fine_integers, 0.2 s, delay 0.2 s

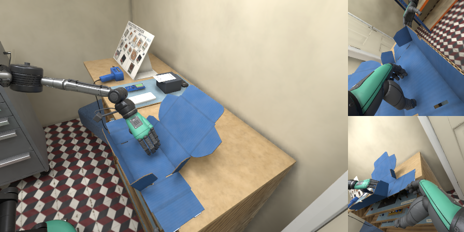R 442 -252 805, 17 95 -26, 98 -17 3, 86, tips 15 -4 124, 21 97 125, 4 97 125, -13 98 122, -28 98 106. L 592 41 818, 29 0 -96, -9 100 -2, 69, tips 15 -5 125, 21 -89 126, 4 -89 126, -12 -90 122, -28 -92 108. Base. Camera 393 -429 1366, 45 65 -61, 85 -52 7
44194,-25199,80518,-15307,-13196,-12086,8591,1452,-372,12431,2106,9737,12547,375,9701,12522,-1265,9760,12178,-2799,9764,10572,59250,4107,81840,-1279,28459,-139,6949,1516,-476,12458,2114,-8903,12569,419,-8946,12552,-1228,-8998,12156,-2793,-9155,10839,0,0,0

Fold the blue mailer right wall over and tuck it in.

46926,-25930,77897,-14763,-12333,-12431,8651,1460,-401,12435,2109,9753,12550,380,9755,12519,-1260,9811,12173,-2791,9808,10552,59151,4353,80254,-1312,28599,-175,5453,2315,-864,12512,2114,-8703,12569,423,-8979,12546,-1231,-8983,12156,-2787,-9156,10881,-9,-3,0
